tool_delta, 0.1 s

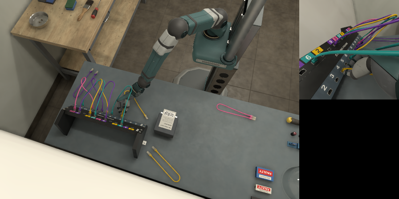R -225 1178 393, -12 57 -81, -98 7 20, 0, tips 15 39 124, 17 54 125, 6 44 63. Base. Camera 2090, -5 93 38, 100 5 0

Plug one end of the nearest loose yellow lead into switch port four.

R501499501500500500501t502509497i501492497m500500500 B500500500
